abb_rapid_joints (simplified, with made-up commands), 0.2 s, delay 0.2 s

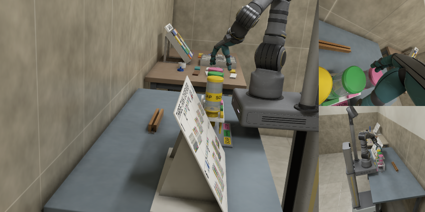R joints -60 -18 -4 133 -35 87 119, 261 111 275, -6 -8 -99, 57 -82 3, 81, tips 13 -8 104, 20 87 105, 5 87 105. Torso joints 579. Base. Camera 432 1564 539, 3 -96 -29, -100 -5 6
MoveAbsJ [-60.3,-17.9,-4.3,132.8,-35.2,87.1,118.7], v10, fine, tool0;
g_MoveTo 80.6;
Set_thumb [12.8,-7.9,104.0];
Set_index [20.0,87.1,104.9];
Set_middle [5.2,87.4,105.3];
Set_torso [578.9];
Set_base [0.0,0.0,0.0];

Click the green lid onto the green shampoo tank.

MoveAbsJ [-66.3,-27.2,4.6,129.6,-26.8,104.4,122.8], v300, fine, tool0;
Set_thumb [12.8,-8.9,103.8];
Set_index [19.9,87.6,105.0];
Set_middle [5.1,88.6,105.1];
Set_base [0.1,0.1,0.0];
